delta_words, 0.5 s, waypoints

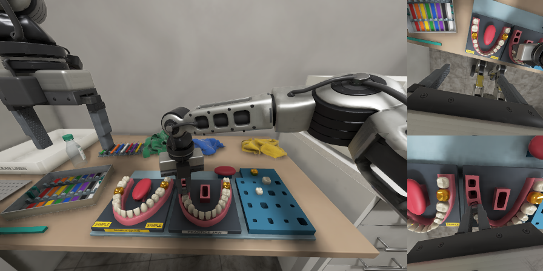R -58 317 297, 0 100 0, 97 0 24, 13. L -241 120 223, 0 100 0, 100 0 -1, 110. Base. Camera 393, 0 43 90, 100 0 0

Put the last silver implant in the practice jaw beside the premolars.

R down 29 ccw 1 close 13
